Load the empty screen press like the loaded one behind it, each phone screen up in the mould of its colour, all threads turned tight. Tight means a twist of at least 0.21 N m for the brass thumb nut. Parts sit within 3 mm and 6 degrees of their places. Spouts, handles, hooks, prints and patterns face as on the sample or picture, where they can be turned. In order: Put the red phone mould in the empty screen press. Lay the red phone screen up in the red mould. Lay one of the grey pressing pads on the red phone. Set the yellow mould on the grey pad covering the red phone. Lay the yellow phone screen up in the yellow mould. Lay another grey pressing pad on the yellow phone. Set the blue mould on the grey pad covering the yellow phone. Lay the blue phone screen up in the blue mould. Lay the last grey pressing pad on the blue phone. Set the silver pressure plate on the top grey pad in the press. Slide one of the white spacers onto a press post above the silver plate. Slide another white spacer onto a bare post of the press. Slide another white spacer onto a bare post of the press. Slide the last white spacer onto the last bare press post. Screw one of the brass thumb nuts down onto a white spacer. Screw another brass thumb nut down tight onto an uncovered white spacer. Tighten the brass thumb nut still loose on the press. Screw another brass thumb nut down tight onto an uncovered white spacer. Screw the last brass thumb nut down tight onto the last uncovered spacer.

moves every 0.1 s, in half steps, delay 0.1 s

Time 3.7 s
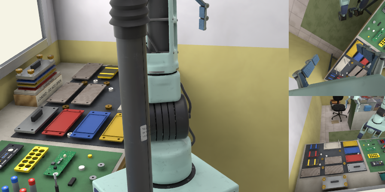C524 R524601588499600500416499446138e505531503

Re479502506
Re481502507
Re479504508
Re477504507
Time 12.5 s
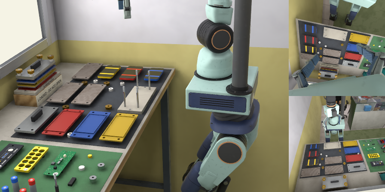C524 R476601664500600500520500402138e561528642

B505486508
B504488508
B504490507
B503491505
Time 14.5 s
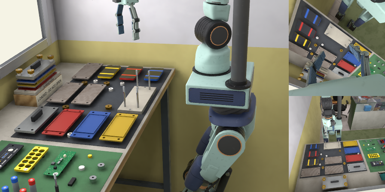C524 R478622670500600500556500417097e560528652

R511556498501466502500
R509558499501464502500
R511558498500466500500
R511562498500466500500
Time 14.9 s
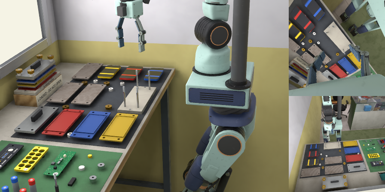C524 R480636670500600500578500438097e557528651

R511562498500466500500
R512566497500464500500
R511566498500466500500
R509554499500476500500
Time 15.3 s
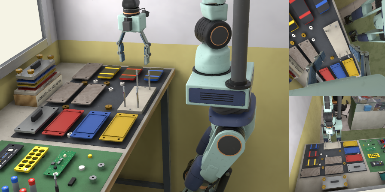C524 R483651669500600500592500461097e550528649

R507540500501484502500
R506528499501490502500
R502514499
R502508499
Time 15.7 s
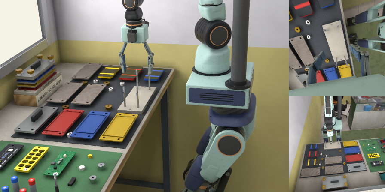C524 R485660669500600500597500475097e543529647

R502506499
R500502500
hold
hold
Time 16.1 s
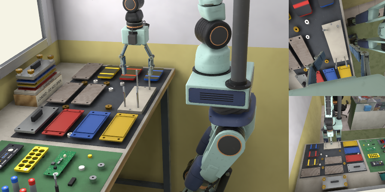C524 R485662669500600500597500475097e542529647

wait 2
R490484492
R476470484
R451478467
R425494450
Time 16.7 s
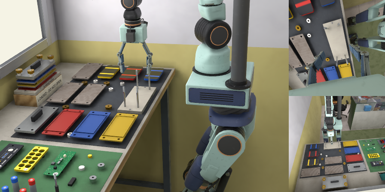C524 R482658667500600500597500475097e544529647

R412510441
R414518440e422524454
R415522442498502501500
R415522442
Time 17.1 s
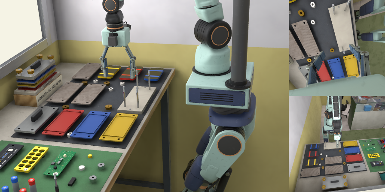C524 R465659655501600501597500475097e529532639

R415522442
R415522442
R415524442
R415524442
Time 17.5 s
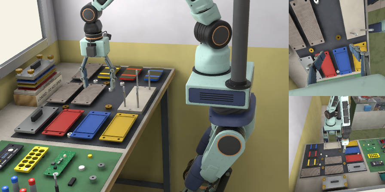C524 R446664642501600500597499474097e514540630

R415524442
R416524444e444554466
R421528448
R430532451
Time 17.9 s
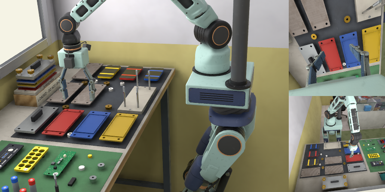C524 R430669631501600500597499474097e500552623

R450532468499502503500
R471528483
R487520494
R493514497
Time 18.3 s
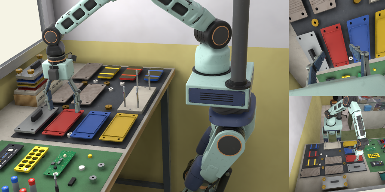C524 R417676621501600500596499473097e491562619

R497508499
R500504500
hold
hold
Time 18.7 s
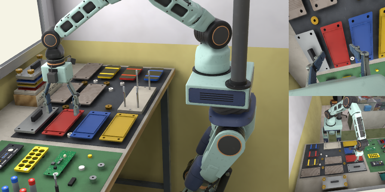C524 R415679621500600500596500473097e490563619

hold
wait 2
R500518500
R502534499500498500500
R502536499
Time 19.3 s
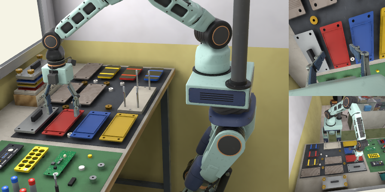C524 R415681621500600500596500473097e490564619

R502526499
R500518500
R500512500
hold
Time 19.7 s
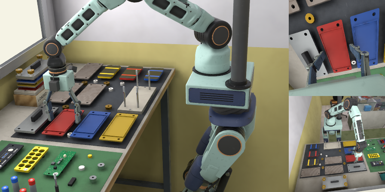C524 R416687620500600500597500474097e488567619

R500500500
R500500500500500500479
hold
hold
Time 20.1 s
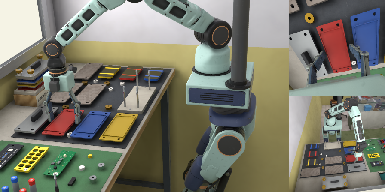C524 R416687620500600500597500474092e488567619

hold
hold
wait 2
R500500500500500500490
hold
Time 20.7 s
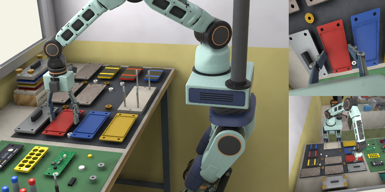C524 R416687620500600500597500474083e488567619

hold
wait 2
R499476498
R500450500e518478498
R510420508e532460502
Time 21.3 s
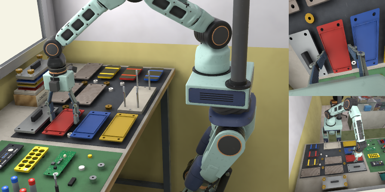C524 R416685620500600500597500474083e489566619

R521404515
R545408531
R566432546
R581458556
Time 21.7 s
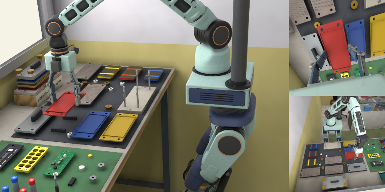C524 R421667624499600500597501474083e498554621

R587480562501500497500
R591492564
R591496564e556460529
R594498565e557464528
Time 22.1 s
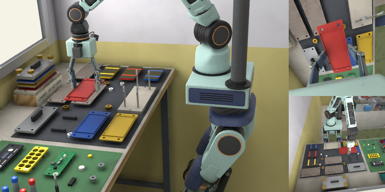C524 R439661637499600500597501474083e512542629

R593496563
R590496562
R592496566
R591496564
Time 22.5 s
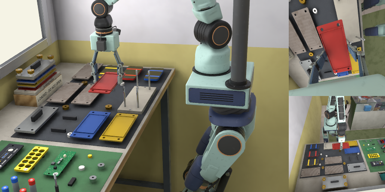C524 R459661651499600500597501474083e525534637

R590498562
R577502553
R562508544
R538510528
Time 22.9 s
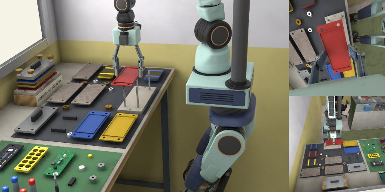C524 R478661665499600500597501474083e539530645

R520510514
R506506506
R501502502
hold
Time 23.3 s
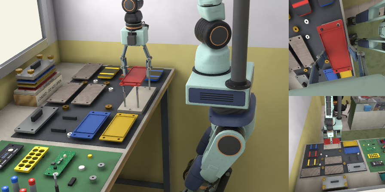C524 R484663669500600500597500474083e541529646

hold
R500504500
R500512500
R500514500
R500516500
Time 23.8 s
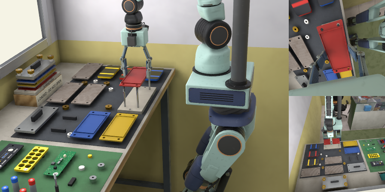C524 R484664669500600500597500474083e539529646

R500528500
R500542500
R500556500
R500562500
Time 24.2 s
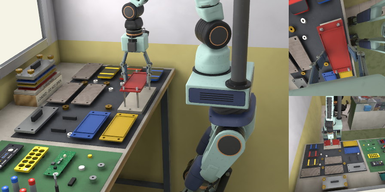C524 R484671669500600500597500474083e532531644

R500558500e437524497
R500544500e452522502
R502530499e468514505
R501518502e481510507
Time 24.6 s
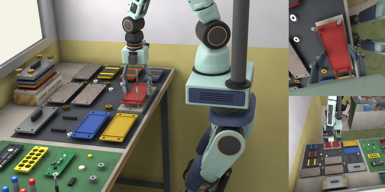C524 R484682669500600500597500474083e518536644

R500510500e489506505
R500506500e495504503
Re498502501
hold
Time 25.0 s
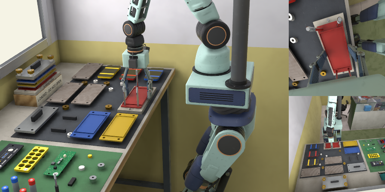C524 R484687669500600500597500474083e515538645

hold
R500502500500500500512
hold
R500500500
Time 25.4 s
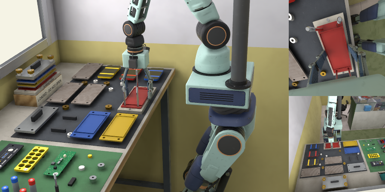C524 R484687669500600500597500474091e515538645

hold
hold
hold
R500478500
R500454500
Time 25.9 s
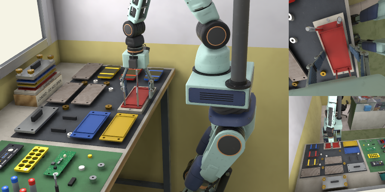C524 R484687669500600500597500474096e515538645

R499426503
R497408511
R496408531
R494422555499500498492
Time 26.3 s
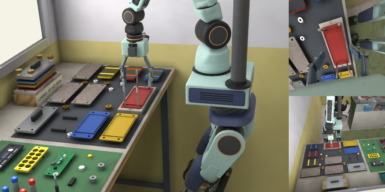C524 R484672670500600500597500474096e531532644

R489450582
R488482599
R486504607
R487514609e425526520
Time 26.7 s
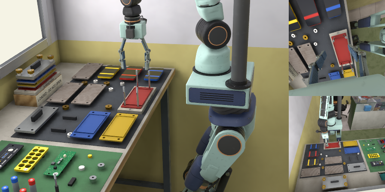C524 R482660683500600499597500474088e534531648

R487518604
R486518607503500501500
R486518607
R487520602
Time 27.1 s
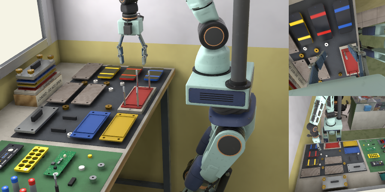C524 R479663706501600499597499474088e518537655

R488528599
R488538592e450546556
R491542566
R495544541
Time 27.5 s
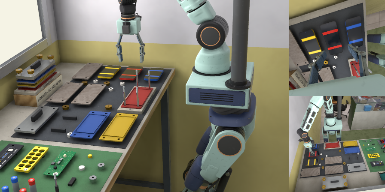C524 R476670731501600499597499474088e506547668

R497534518
R500522507
R498512501
R499508498
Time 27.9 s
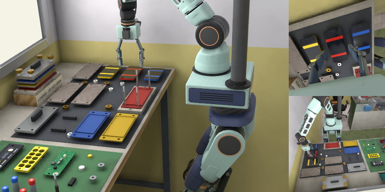C524 R475677737500600499597500474088e502552674

hold
hold
hold
R500514500
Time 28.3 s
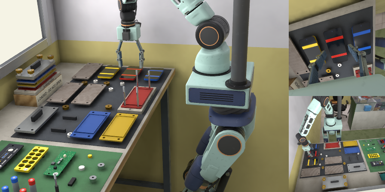C524 R475678737500600500597500474088e502552674

R500530500
R500532500
R501524502
R502516499
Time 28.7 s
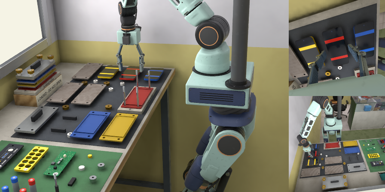C524 R475684737500600500597500474088e500555676

R500510500
R500504500
hold
R500500500500500500477
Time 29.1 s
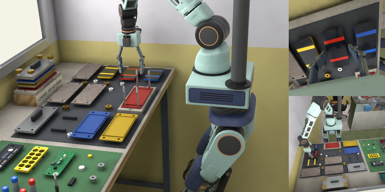C524 R475686737500600500597500474088e499556677

hold
hold
hold
hold
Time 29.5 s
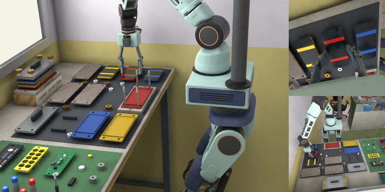C524 R475686737500600500597500474072e499556677

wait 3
R500478500
R501452497e513478476
R503422489
R501406476
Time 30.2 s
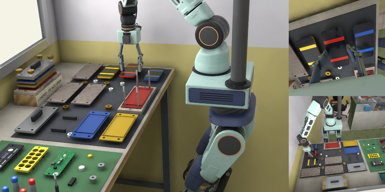C524 R475682737500600500597500474072e501553675

R506412452
R509430427
R511456407
R510478398e549462439
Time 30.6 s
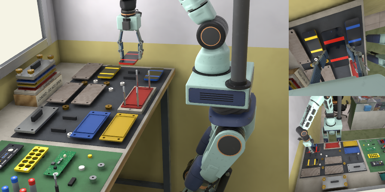C524 R476664729500600500597500474072e512542663

R511490392
R513494391
R513496391
R512496394
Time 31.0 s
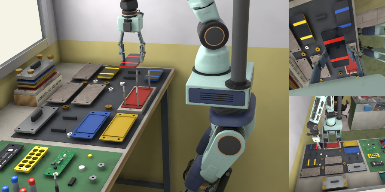C524 R479659703500600501597500474072e525534651

R511496392
R513498396
R512502408
R508506425
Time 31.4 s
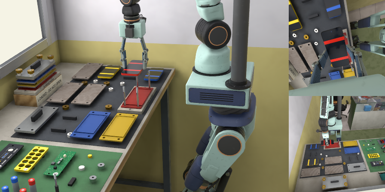C524 R482659679500600501597500474072e539530647

R504510453
R504510476
R502506492
hold
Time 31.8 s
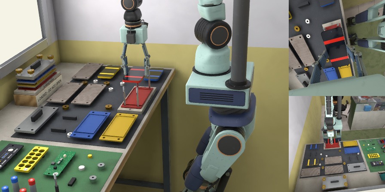C524 R484661668500600500597500474072e542529646

hold
hold
R498520501
R497544499
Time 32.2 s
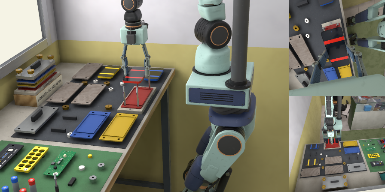C524 R484662668500600500597500474072e542529646

R497566499
R500576500501500502500e420524481
R501568502
R503552501
